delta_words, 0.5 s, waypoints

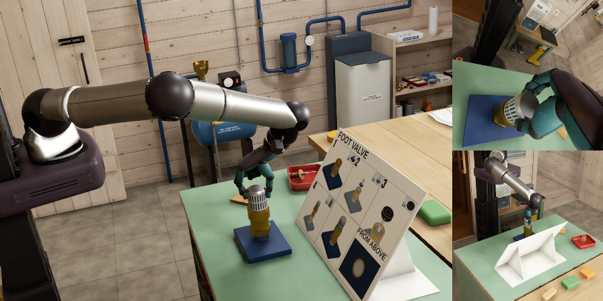R 4 644 1220, 0 100 -1, -96 0 27, 41, tips 15 17 124, 24 74 125, 6 73 125, -10 42 56, -22 42 51. Camera 805, -5 39 92, 99 12 0

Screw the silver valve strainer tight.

R down 1 cw 12 close 14t505536489i498482495m500483494r500500500l501498501
